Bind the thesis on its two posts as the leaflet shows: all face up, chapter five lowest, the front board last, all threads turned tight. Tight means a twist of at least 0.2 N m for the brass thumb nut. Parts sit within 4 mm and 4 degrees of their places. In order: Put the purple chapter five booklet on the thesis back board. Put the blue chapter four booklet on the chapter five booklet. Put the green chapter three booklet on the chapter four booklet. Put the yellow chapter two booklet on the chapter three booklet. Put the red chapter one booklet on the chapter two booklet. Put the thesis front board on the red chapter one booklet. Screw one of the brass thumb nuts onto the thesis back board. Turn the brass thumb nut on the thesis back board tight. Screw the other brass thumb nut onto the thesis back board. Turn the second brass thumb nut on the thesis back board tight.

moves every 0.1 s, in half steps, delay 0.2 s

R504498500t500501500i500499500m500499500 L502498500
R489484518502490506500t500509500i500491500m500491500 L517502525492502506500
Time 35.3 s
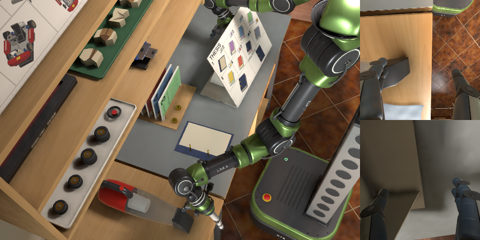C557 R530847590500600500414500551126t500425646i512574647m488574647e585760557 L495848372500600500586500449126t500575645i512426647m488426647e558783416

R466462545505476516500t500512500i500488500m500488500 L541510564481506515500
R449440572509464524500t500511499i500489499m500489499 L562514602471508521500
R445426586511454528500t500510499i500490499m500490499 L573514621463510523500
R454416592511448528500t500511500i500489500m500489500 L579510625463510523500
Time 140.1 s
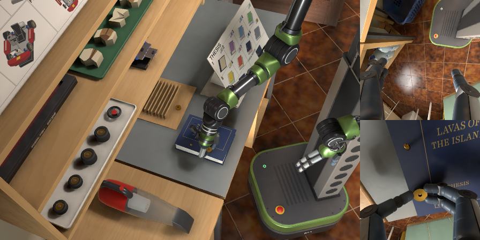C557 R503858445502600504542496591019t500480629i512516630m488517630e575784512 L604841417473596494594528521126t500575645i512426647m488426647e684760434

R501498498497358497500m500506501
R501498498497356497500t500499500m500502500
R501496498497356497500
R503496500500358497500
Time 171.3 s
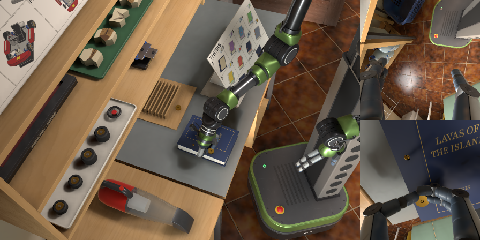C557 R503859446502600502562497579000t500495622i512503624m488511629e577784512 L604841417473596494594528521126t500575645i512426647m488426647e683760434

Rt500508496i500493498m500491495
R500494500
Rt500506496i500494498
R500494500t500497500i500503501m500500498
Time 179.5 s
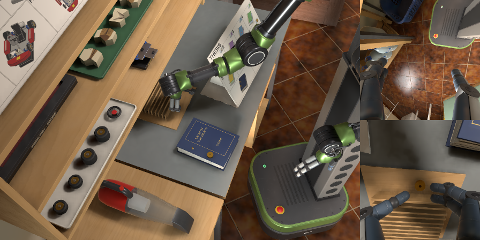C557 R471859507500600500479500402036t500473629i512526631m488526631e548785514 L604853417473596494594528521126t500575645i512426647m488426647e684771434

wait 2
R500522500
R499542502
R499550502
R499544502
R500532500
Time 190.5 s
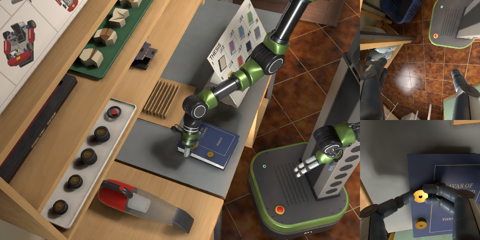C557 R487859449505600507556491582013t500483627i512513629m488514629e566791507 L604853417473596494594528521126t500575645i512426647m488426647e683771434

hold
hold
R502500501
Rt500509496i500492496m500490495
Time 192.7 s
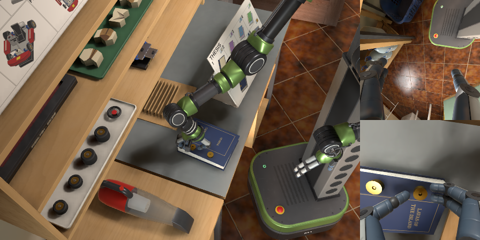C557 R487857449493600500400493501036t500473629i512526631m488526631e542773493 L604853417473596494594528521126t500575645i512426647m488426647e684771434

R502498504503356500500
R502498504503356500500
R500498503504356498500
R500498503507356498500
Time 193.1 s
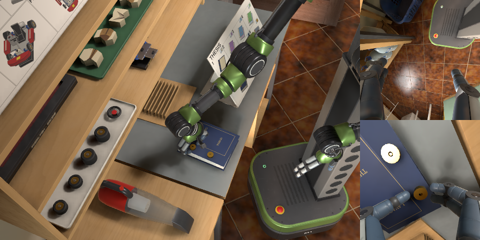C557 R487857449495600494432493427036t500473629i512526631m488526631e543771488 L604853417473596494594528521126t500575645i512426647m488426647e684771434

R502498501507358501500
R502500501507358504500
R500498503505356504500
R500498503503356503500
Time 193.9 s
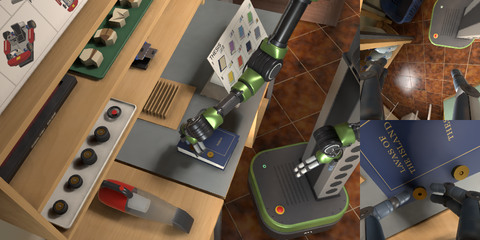C557 R487857449504600499579496438036t500473629i512526631m488526631e563787497 L604853417473596494594528521126t500575645i512426647m488426647e684771434

R500498500497362503500
R498498499497374503500
R497498500496412505500
R497498500496452505500
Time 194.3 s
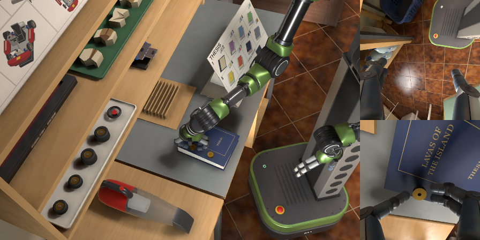C557 R487857449504600502599495515036t500473629i512526631m488526631e569792506 L604853417473596494594528521126t500575645i512426647m488426647e684771434

hold
hold
hold
hold
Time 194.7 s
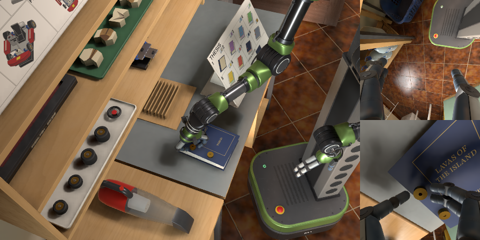C557 R487857449502600502590498543036t500473629i512526631m488526631e570793508 L604853417473596494594528521126t500575645i512426647m488426647e684771434

R500502500t500505500i500495500m500495500
R500504500500500497500
R500506500t500505500i500495500m500495500
R500506500t500505500i500495500m500495500
R502504501500502500500t500505500i500495500m500495500
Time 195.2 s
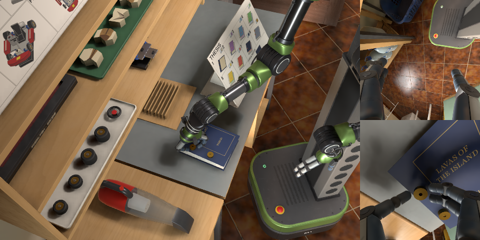C557 R487858449502600501590497543027t500477629i512522631m488522631e569793508 L604853417473596494594528521126t500575645i512426647m488426647e684771434

R502502501500506500500t500505500i500495500m500495500
R502500501499516502500t500505500i500498500m500495500
R502500501500530500500t500504498i500497498m500497498
R503500503500564500500t500511492i500491495m500492495
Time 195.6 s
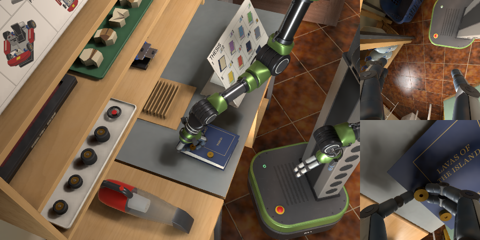C557 R487858449503600501591497542018t500482630i512518631m488517631e569793507 L604853417473596494594528521126t500575645i512426647m488426647e684771434

R503500503500598500500t500518487i500486492m500486492
R503500503502624501500t500519486i500485492m500486492
R503496503502638501500t500519487i500485492m500486492
R503496503503642503500t500518488i500485493m500486493
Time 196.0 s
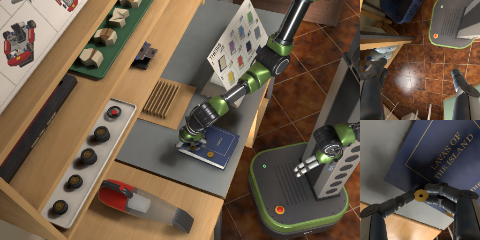C557 R487859449504600500600496504014t500484628i512516630m488515630e567791504 L604853417473596494594528521126t500575645i512426647m488426647e684771434

R503496500503644503500
R503496500502644501500
R503496500502646501500
R503496500500646500500
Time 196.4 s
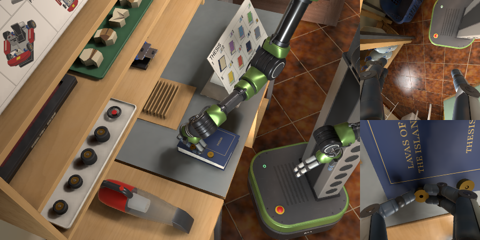C557 R487859449503600497572496430013t500484628i512515629m488515629e559784494 L604853417473596494594528521126t500575645i512426647m488426647e684771434

R502496501498646499500
R502494501496644499500
R502494501497644500500
R502494501497644500500
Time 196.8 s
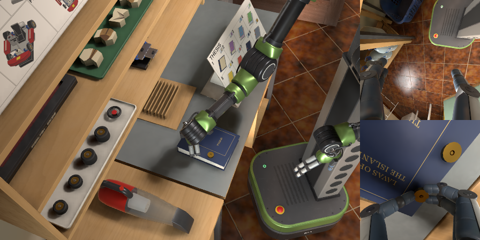C557 R487859449499600495497495400013t500484628i512515629m488515629e548774487 L604853417473596494594528521126t500575645i512426647m488426647e684771434

R503494500498644499500
R502496501498644499500
R500496500500646497500
R500496500498646496500
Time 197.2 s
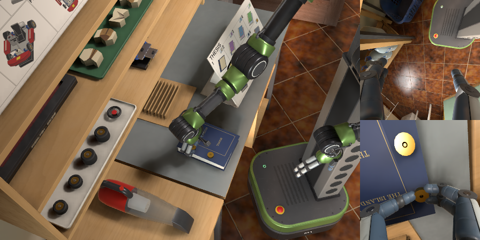C557 R487859449494600496425492435013t500484627i512515630m488515630e541770488 L604853417473596494594528521126t500575645i512426647m488426647e684771434

R500496500498646493500
R500496500495644493500
R500496500495644493500
R500496500495646496500
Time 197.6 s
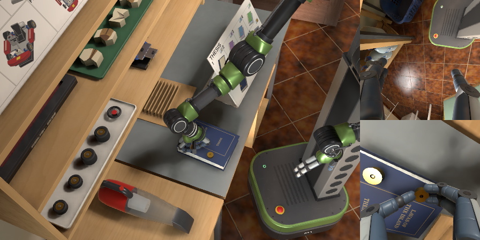C557 R487859448494600502401494512013t500484627i512515630m488515630e542774494 L604853417473596494594528521126t500575645i512426647m488426647e684771434

R502496501495646496500
R502496501496646499500
R502496501494646501500
R500496503496646502500
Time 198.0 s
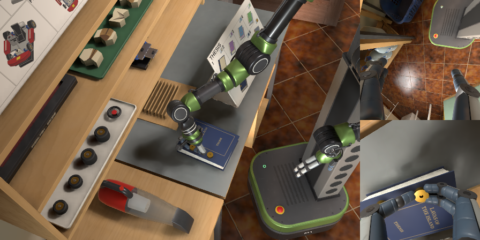C557 R487859448498600505442495581013t500484627i512515630m488515630e552784503 L604853417473596494594528521126t500575645i512426647m488426647e684771434

R502496501496644502500
R502496501497640503500
R503496500496634505500
R501496498496604505500
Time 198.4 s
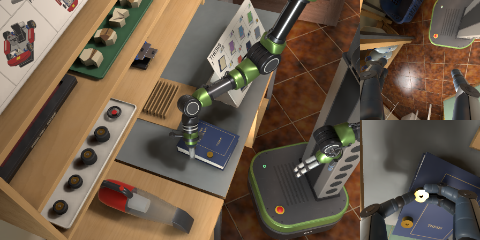C557 R487859449502600505521495598013t500484627i512515630m488515630e563791508 L604853417473596494594528521126t500575645i512426647m488426647e684771434

hold
R501496498496526505500
hold
hold
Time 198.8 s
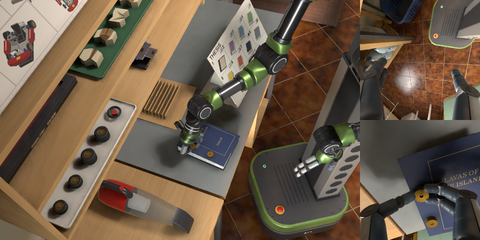C557 R487859449503600503568496573013t500484627i512515630m488515630e568793509 L604853417473596494594528521126t500575645i512426647m488426647e684771434

hold
R501494498t500512493i500490495m500490495
R501492498500498500500t500503499i500497499m500497499
R501488498500484500500t500499500i500501500m500501500
R501484498500464500500t500498500i500502500m500502500
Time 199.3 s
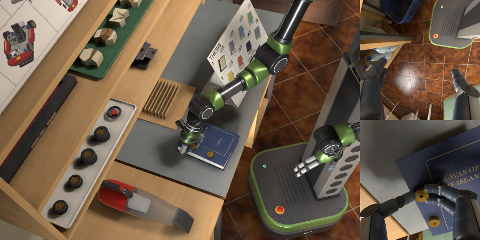C557 R487859449502600502570497572014t500484628i512516630m488515630e568793509 L604853417473596494594528521126t500575645i512426647m488426647e684771434

R501486498500428500500t500497499i500502499m500503499
R503490500500394500500t500495499i500504499m500506499
R503496500500370500500t500493501i500508500m500510500
R501498498497360500500t500494501i500507500m500507500
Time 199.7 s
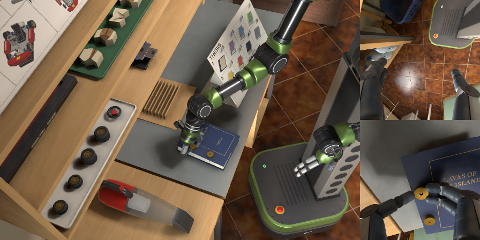C557 R487857449502600503549496587020t500481628i512519630m488518630e566792509 L604853417473596494594528521126t500575645i512426647m488426647e684771434

R501498498496358499500t500496501m500504500
R501498498497356497500i500501500m500501501
R503496500498356499500
R502496501501356498500t500499501
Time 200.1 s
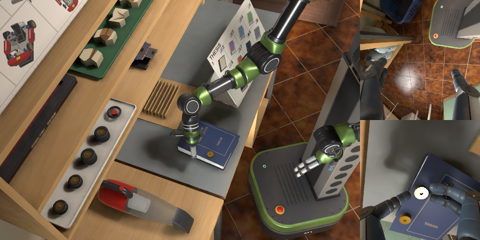C557 R487857448499600504473496596034t500474629i512526630m488525630e555786505 L604853417473596494594528521126t500575645i512426647m488426647e684771434

R504496501503358500500
R503496503503358503500
R506498502503356503500
R505498504503356503500
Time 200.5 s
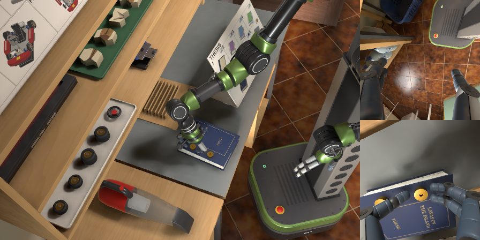C557 R487857448495600502411495545035t500473630i512526630m488526631e544777497 L604853417473596494594528521126t500575645i512426647m488426647e684771434

R505498504502356501500
R505496504502358501500
R503496503501358498500
R502498504503356500500
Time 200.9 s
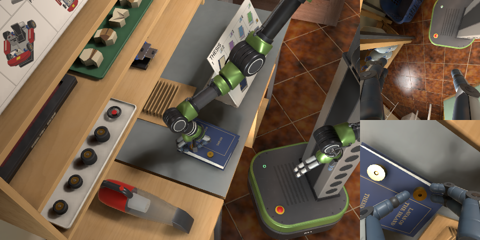C557 R487857449493600497407493464035t500473630i512526630m488526631e541771490 L604853417473596494594528521126t500575645i512426647m488426647e684771434

R500498503504356498500
R502498504506356499500
R500498503507356501500
R500498503507356501500
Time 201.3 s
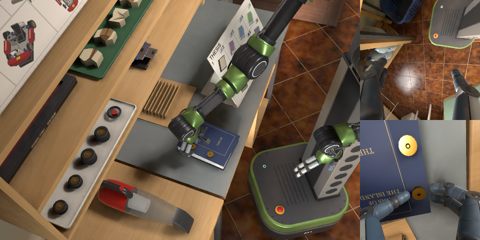C557 R487857449498600493463493407035t500473630i512526630m488526631e546773487 L604853417473596494594528521126t500575645i512426647m488426647e684771434

R500498503506358502500
R500500503505358504500
R500500503502356504500
R500498503500356503500
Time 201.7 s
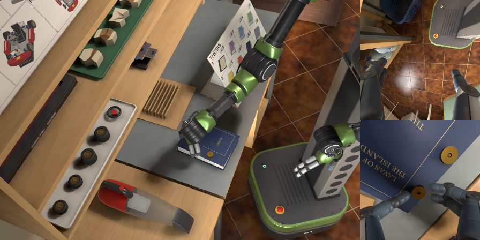C557 R487857449503600497543496410035t500473630i512526630m488526631e557782492 L604853417473596494594528521126t500575645i512426647m488426647e684771434

R502498501499356502500
R502498501497358503500
R500498500497362503500
R500498500497368503500
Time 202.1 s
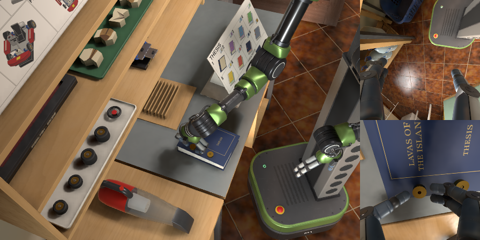C557 R487857449505600500596496471035t500473630i512526630m488526631e566790502 L604853417473596494594528521126t500575645i512426647m488426647e684771434

R497496500496402505500
R497498500496444505500
hold
hold
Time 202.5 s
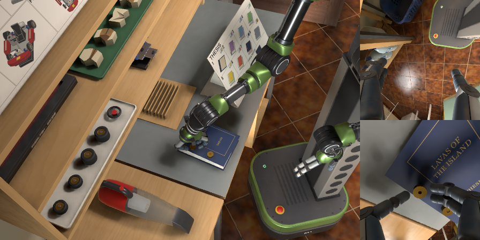C557 R487857449503600502592497538035t500473630i512526630m488526631e569793507 L604853417473596494594528521126t500575645i512426647m488426647e684771434

hold
hold
R502502504t500505500i500495501m500495500
R502506504
R502508504t500505500i500495500m500495500
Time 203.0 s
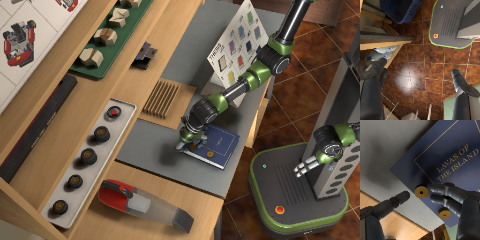C557 R487857449502600501590498543035t500473630i512526630m488526631e570793508 L604853417473596494594528521126t500575645i512426647m488426647e684771434

R500506503t500505500i500494500m500495500
R500504503501502498500t500505500i500494500m500495500
R502502501501506498500t500505500i500495500m500495500
R502500501500514500500t500503500i500494500m500499500
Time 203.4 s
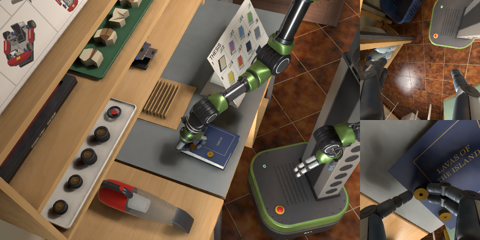C557 R487858449502600501590498543022t500480630i512519631m488519631e570793508 L604853417473596494594528521126t500575645i512426647m488426647e684771434

R502500501500530500500t500507496i500494497m500494497
R502500501500564500500t500514490i500489493m500488493
R502500501500598500500t500517488i500488492m500486492
R502498501500624500500t500514491i500490495m500489495
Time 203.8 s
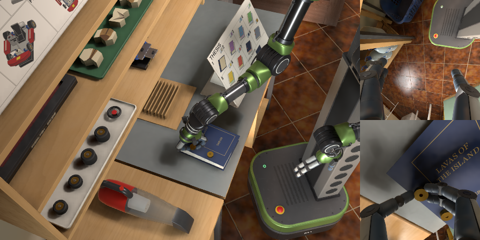C557 R487859449503600501594497533016t500483629i512515631m488517631e569792507 L604853417473596494594528521126t500575645i512426647m488426647e684771434

R503496503500638503500t500515490i500489494m500489494
R503496503500644503500t500516489i500488494m500487494
R503496503503644503500t500517488i500487493m500487493
R502496501502644501500
